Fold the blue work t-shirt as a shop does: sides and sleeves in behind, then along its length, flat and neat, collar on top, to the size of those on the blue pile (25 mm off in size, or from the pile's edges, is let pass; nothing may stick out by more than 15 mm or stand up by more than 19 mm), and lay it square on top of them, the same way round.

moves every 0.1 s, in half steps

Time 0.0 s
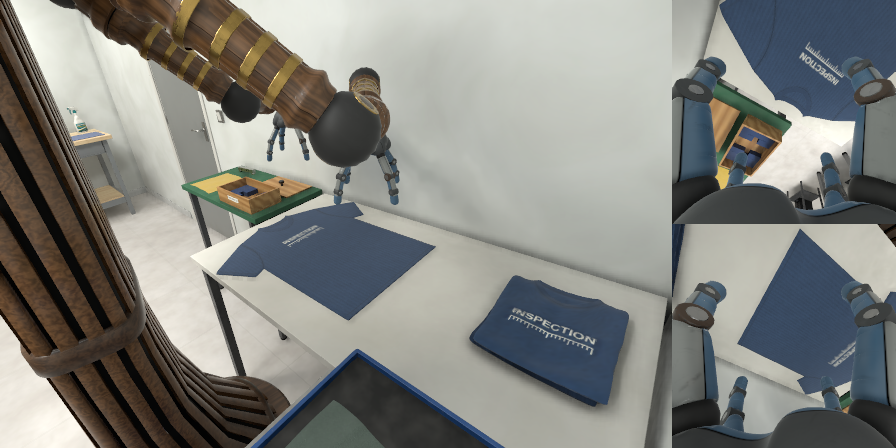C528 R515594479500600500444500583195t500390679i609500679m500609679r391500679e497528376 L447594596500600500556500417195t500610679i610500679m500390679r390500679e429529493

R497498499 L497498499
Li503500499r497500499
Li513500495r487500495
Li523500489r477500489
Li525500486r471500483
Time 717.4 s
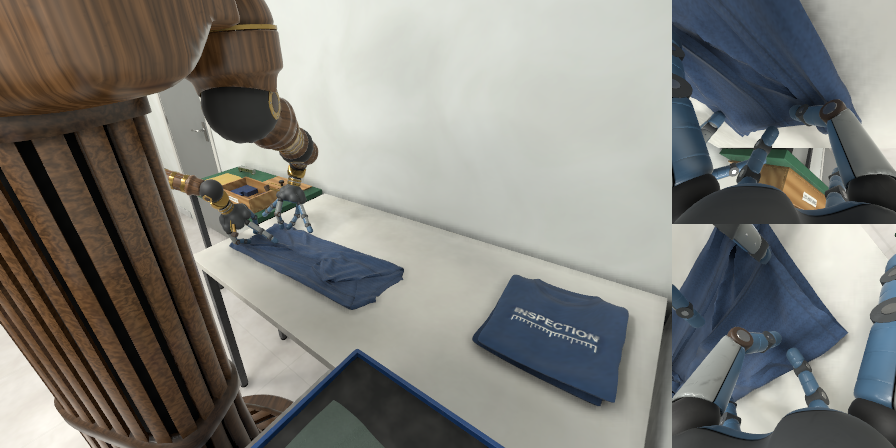C528 R430668571471589465557546568019t500481679i646500658m500519679r355500659e463564499 L396667554524589538452545425030t500525679i646500658m500475679r360500663e285560522

hold
hold
hold
hold
R501490491
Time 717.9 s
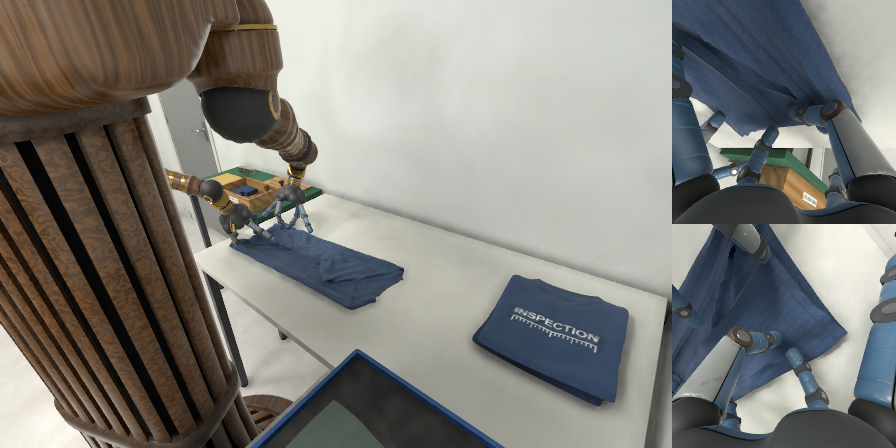C528 R430667571471589465557545569018t500481679i646500658m500519679r355500659e462564499 L396667554524589538452545425030t500525679i646500658m500475679r360500663e285560522

R501482491
R500478489502500499500
R499478487
R496484486502500499500
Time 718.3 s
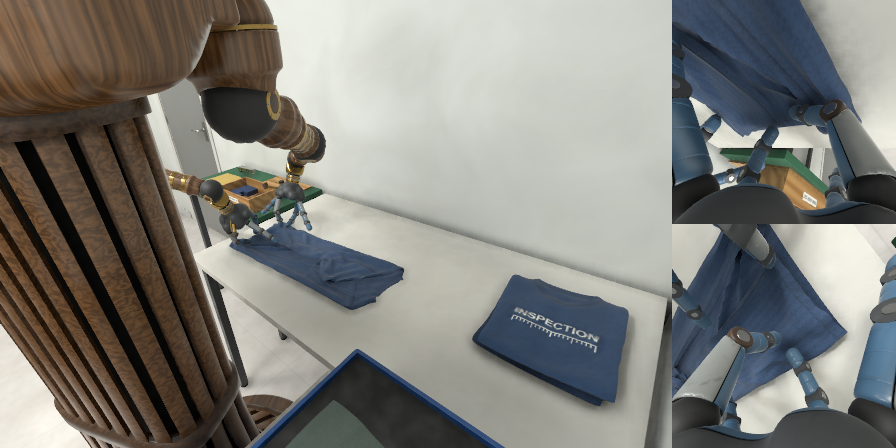C528 R430664570472590466558544569019t500481679i646500658m500519679r355500659e472563499 L396667554524589538452545425030t500525679i646500658m500475679r360500663e285560522

R489492483502500499500
R480496478502500499500 Lt500505501
R478498474
R482500477502500499500e508498499
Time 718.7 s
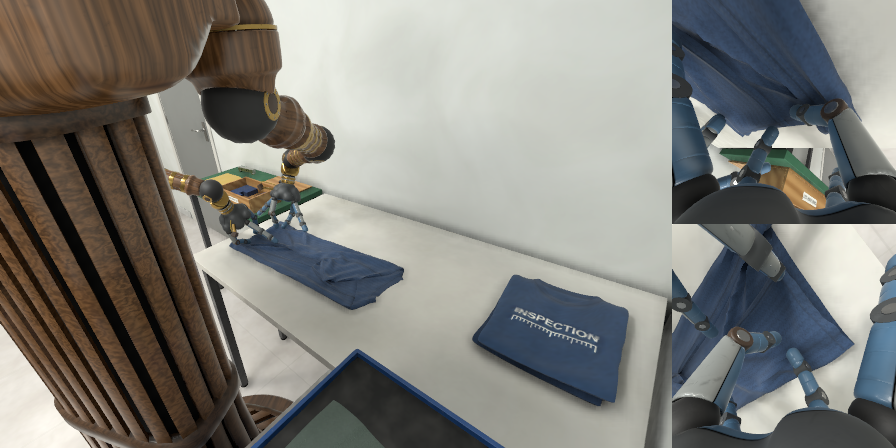C528 R425664566473591467558542570019t500481679i646500658m500519679r355500659e479563497 L396667554525589538452545425031t500525678i646500658m500475679r360500663e285560522

R487502484 Lt500504502
R491506489502500499500
R496514491
R499516492502500499500
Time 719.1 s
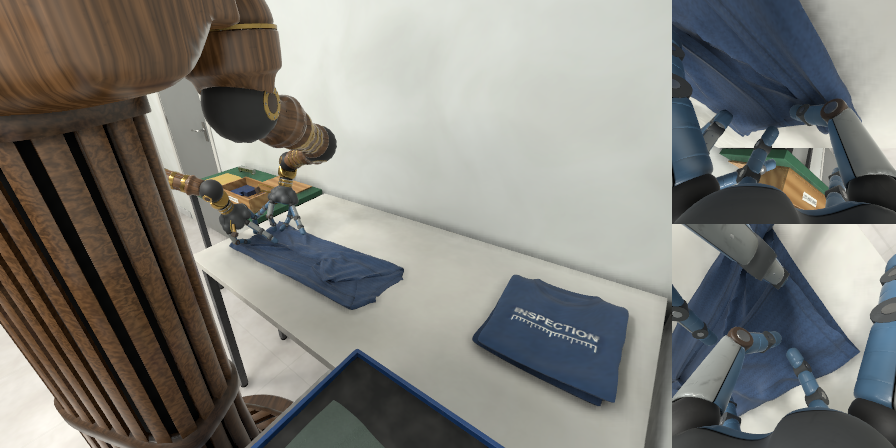C528 R424666565474591468558541570019t500481679i646500658m500519679r355500659e480563497 L396667554525589538452545425031t500525679i646500658m500475679r360500663e285560522

R500514496
R504508498502500499500 Lt500503502
R504502500504500498500
R508500503505500496500m500501500
